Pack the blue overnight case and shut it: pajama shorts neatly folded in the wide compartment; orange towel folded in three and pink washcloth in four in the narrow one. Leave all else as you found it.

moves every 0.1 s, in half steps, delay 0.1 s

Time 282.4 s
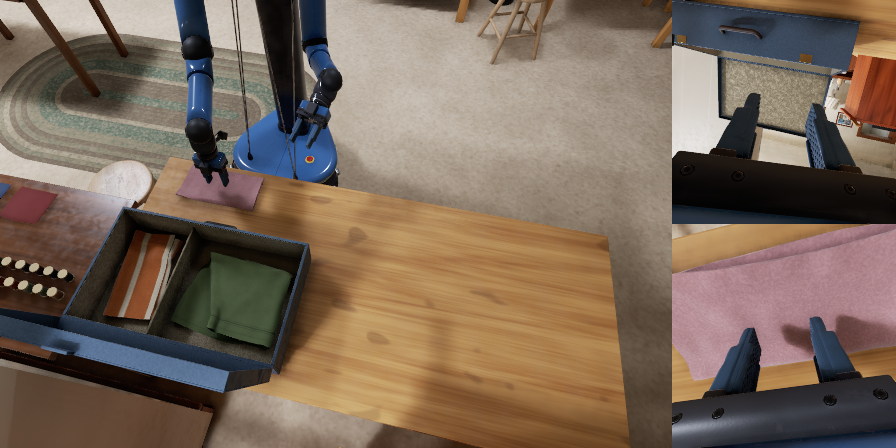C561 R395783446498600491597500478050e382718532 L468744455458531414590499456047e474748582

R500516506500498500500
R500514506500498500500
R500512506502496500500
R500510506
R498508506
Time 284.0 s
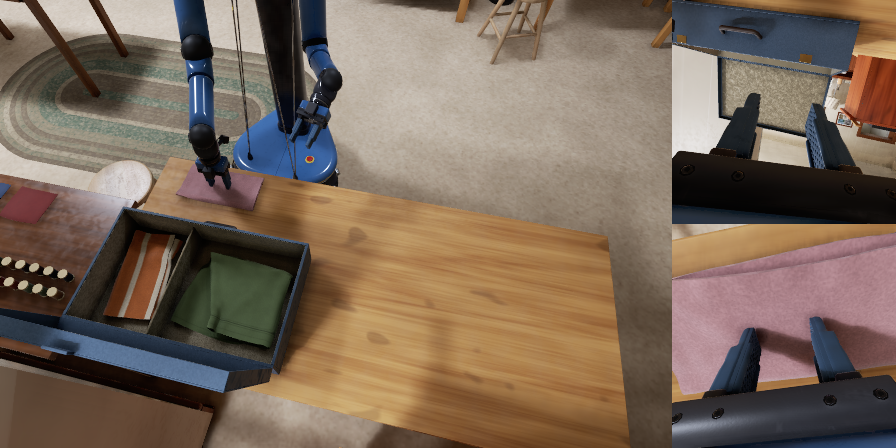C561 R396789447498600494598501481050e382716530 L468744455458531414590499456047e474748582

R498506506
R498506504
R498506504
R498506506500500498497
R498504506500500498509
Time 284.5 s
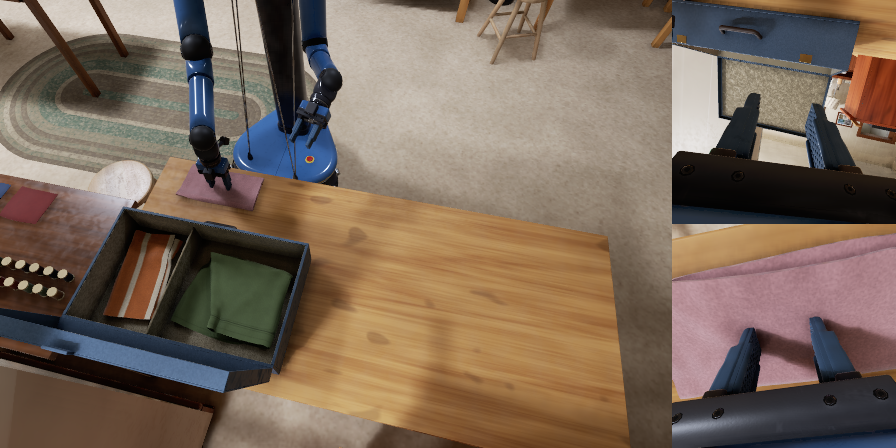C561 R395790447498600494598500481050e382715529 L468744455458531414590499456047e474748582

R498504506
R498506506
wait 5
R498504506500500500490
R498504506500500500490
R498504506498500500490
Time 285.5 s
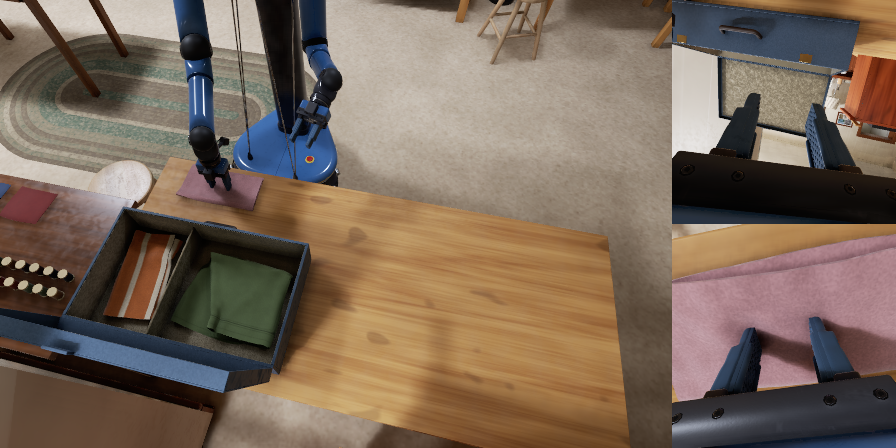C561 R395791447499600494598500481049e382714529 L468744455458531414590499456047e474748582

R498506506
hold
hold
hold
hold
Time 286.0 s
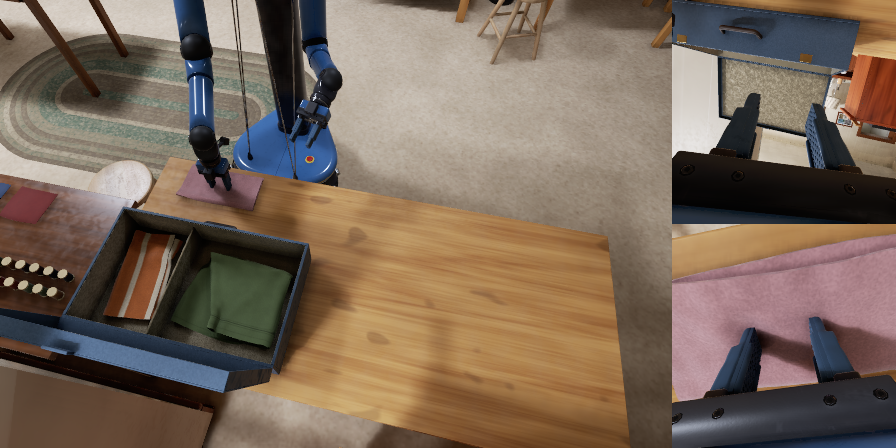C561 R395791447499600493598500481049e382715529 L468744455458531414590499456047e474748582

R497506508500500500497
hold
hold
R497508508502500500497
hold
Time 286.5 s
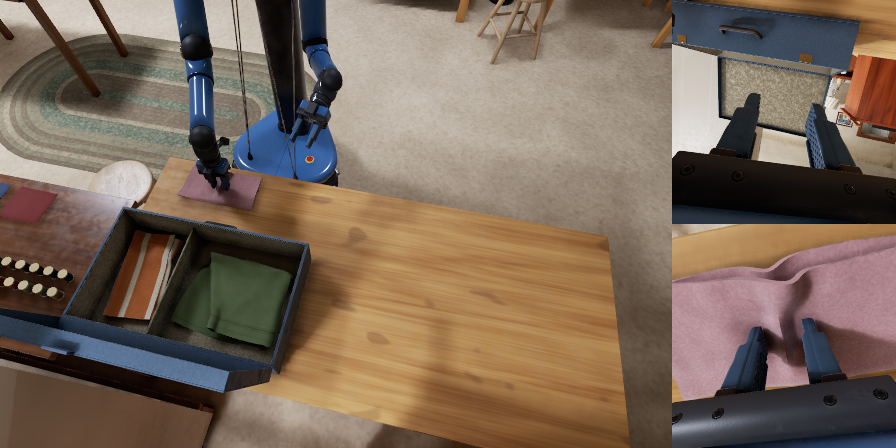C561 R395791447499600493598500481036e382715530 L468744455458531414590499456047e474748582

R497506508500500500500
R498506506500500500490
R498506506500500500490
R497506508500500500496
hold
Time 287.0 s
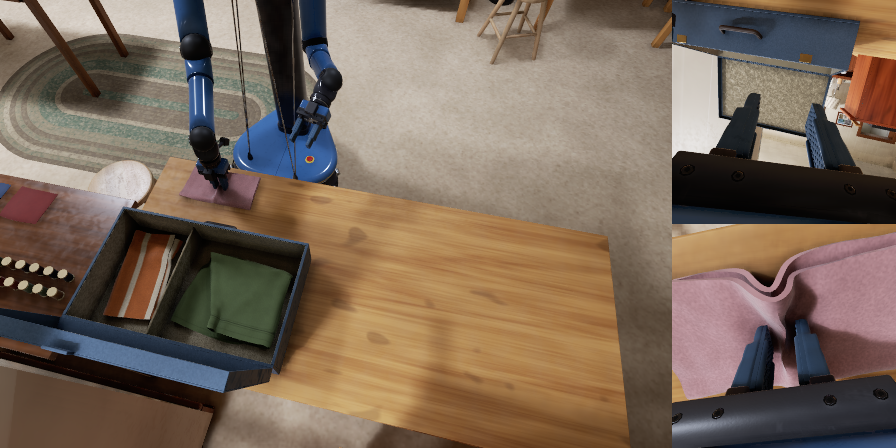C561 R395791447499600494598500481025e382714529 L468744455458531414590499456047e474748582

hold
hold
R497506508500500500490
R497506508500500500490
R497506508500500500493
R497508508500500500493
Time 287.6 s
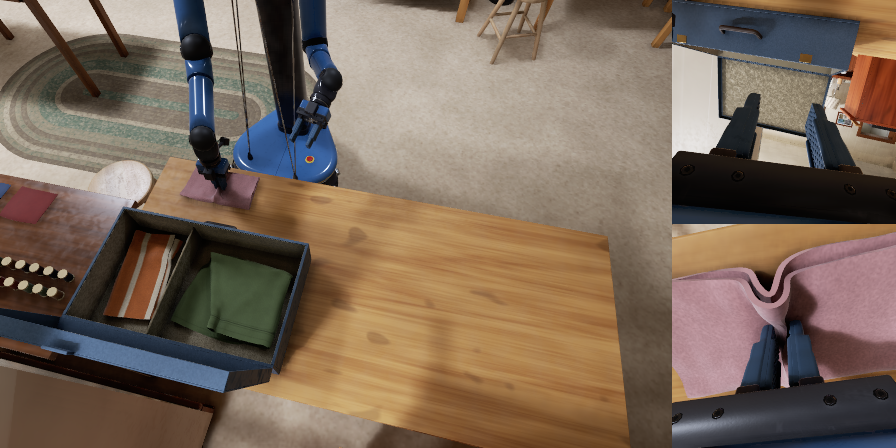C561 R395791447499600493598500481014e382715529 L468744455458531414590499456047e474748582

R497508508500500500495
R497506508500500500495
R497506508502500500495
R497506508502500500495
R497506508500500500495
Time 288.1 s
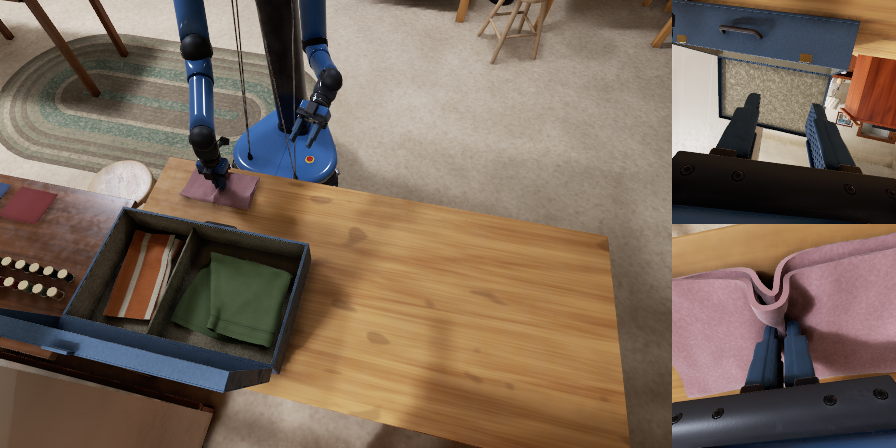C561 R395791447499600493598500481009e382715529 L468744455458531414590499456047e474748582

hold
hold
hold
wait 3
R498492506
R499484508
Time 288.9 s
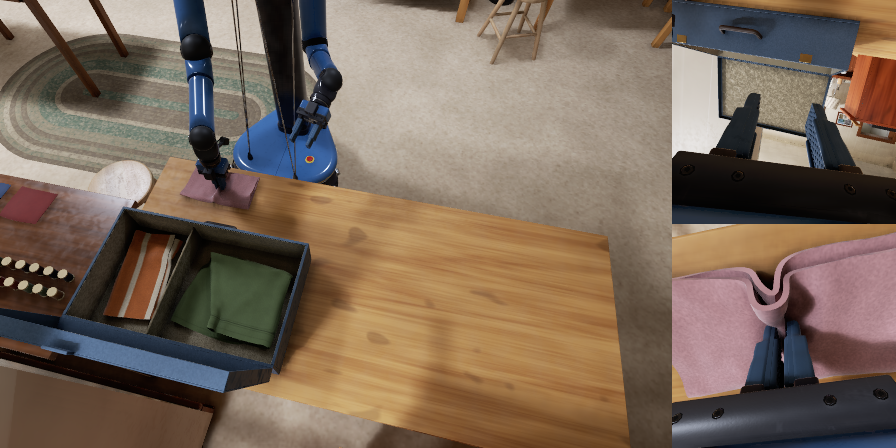C561 R395791447499600493598500481009e382715529 L468744455458531414590499456047e474748582

R499472508
R498458506
R498444504
R498440504
R498438504500504500500
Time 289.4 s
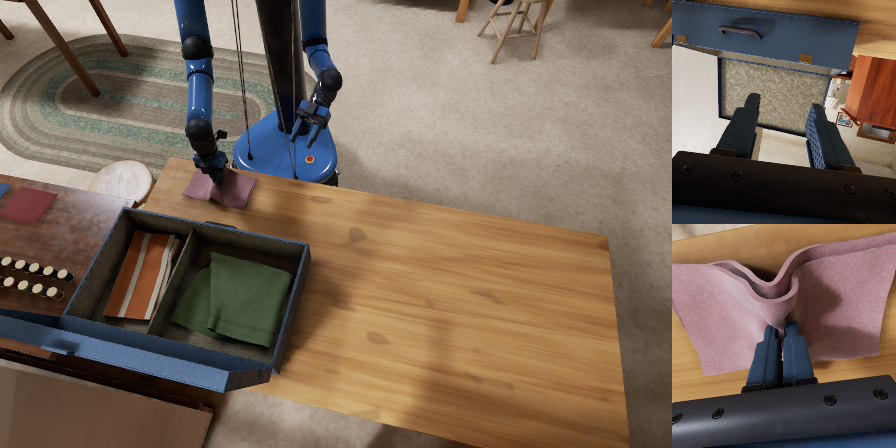C561 R395781447499600493598500481008e382718532 L468744455458531414590500456047e474748581

R496434504500506500500
R492428503498510502500
R488426503496514502500
R486438505496514500500
R482452505498514500500
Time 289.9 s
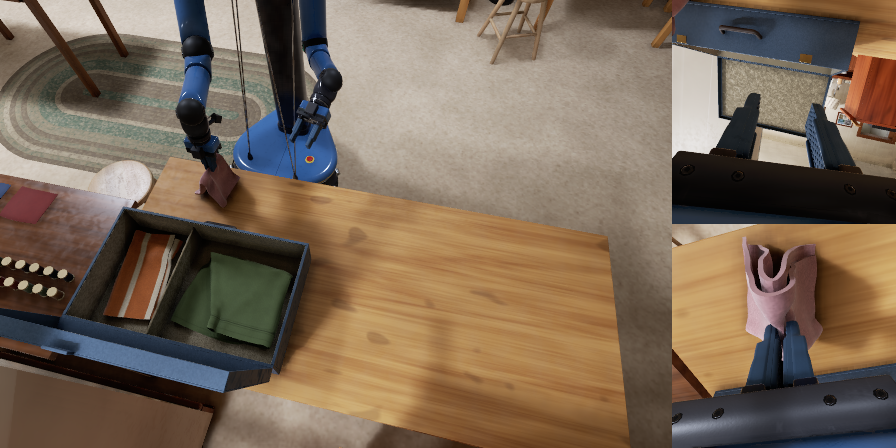C561 R394762447497600491596500474008e382718532 L468744455458531414590500456047e474748581

R478474502498520500500
R478492502496528498500
R478500504496530496500
R476500504496532494500
R472500504496532494500
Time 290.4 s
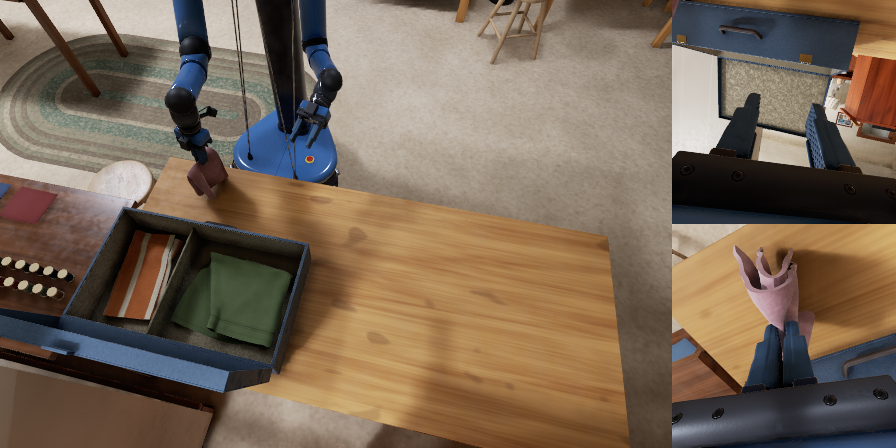C561 R389755447497599489589498455007e379718532 L468744455458531414590500456047e474748582

R470500502494532496500
R468500501494532496500
R464500503496532496500
R462500503496532494500
R460500503496530494500
